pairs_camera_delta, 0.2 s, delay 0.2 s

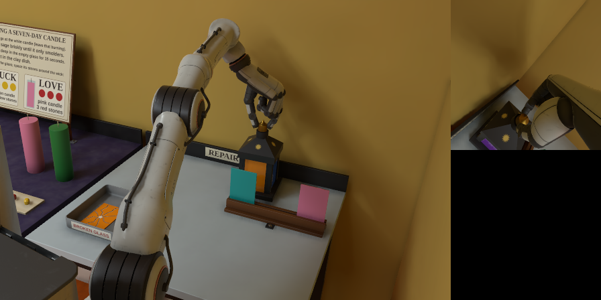R 116 -84 1432, -5 88 47, 99 11 -11, 10, tips 19 45 176, 22 88 178, 9 64 89, -14 61 80, -31 59 72. Base. Camera 1667, 4 -89 -45

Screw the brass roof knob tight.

position x=-1 y=+1 z=+0 rotation rx=-0.7 ry=+1.0 rz=+0.3 grip=-10 thumb thumb_x=+5 thumb_y=+15 thumb_z=-4 index index_x=+2 index_y=-16 index_z=-5 middle middle_x=+0 middle_y=+0 middle_z=+0 ring ring_x=+0 ring_y=+1 ring_z=-1 little little_x=+1 little_y=-1 little_z=+0 | base forward=+0 left=+0 turn_left=+0.0
